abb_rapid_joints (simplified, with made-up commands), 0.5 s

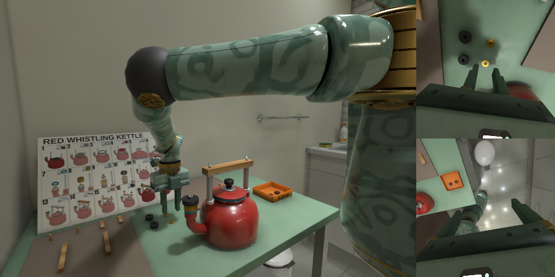R joints 164 51 -138 111 -87 108 -172, 381 -297 410, 3 1 -100, -1 -100 -1, 110. L joints 96 52 -122 84 -105 70 12, 491 366 48, 0 -1 -100, 0 -100 1, 31. Torso joints 391. Base. Camera -42 570 345, 83 -54 -13, -54 -84 0
T_ROB_R: MoveAbsJ [163.5,51.4,-137.7,110.5,-86.8,108.0,-172.2], v10, fine, tool0;
T_ROB_R: g_MoveTo 110.0;
T_ROB_L: MoveAbsJ [96.0,51.7,-121.7,84.2,-104.5,70.0,11.7], v10, fine, tool0;
T_ROB_L: g_MoveTo 31.3;
Set_torso [390.7];
Set_base [0.0,0.0,0.0];

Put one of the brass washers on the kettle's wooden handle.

T_ROB_R: MoveAbsJ [163.5,51.3,-137.7,110.5,-86.8,108.0,-172.2], v10, fine, tool0;
T_ROB_L: MoveAbsJ [94.5,51.1,-121.4,83.0,-104.4,68.9,11.8], v20, fine, tool0;
T_ROB_L: g_MoveTo 28.3;
